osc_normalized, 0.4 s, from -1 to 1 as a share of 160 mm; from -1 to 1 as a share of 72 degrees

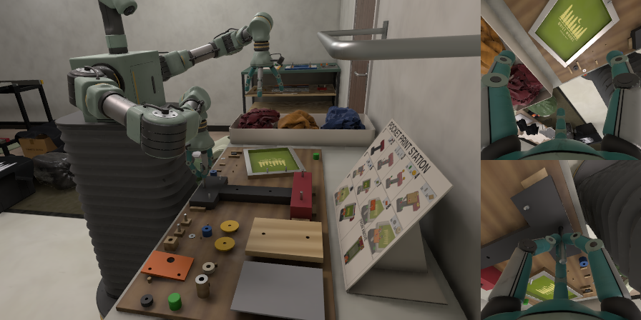R 325 -124 97, 0 0 -100, -59 81 0, 4, tips 0 -9 146, 9 6 146, -9 5 146. L 479 244 300, 0 0 -100, 0 -100 0, 142, tips 0 82 147, 71 -41 147, -71 -41 147. Base. Camera 656 -984 521, -21 90 -39, 98 20 -6

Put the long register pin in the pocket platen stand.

[0.002, -0.006, -0.072, 0.000, 0.000, 0.000, 1.00, 0.000, 0.000, 0.000, 0.000, 0.000, 0.000, 0.000, 0.000, 0.000, 0.000, 0.000, 0.000, 0.000, 0.000, 0.000, -1.00, 0.000, 0.000, 0.000, 0.000, 0.000, 0.000, 0.000, 0.000, 0.000, 0.000, 0.000, 0.000]
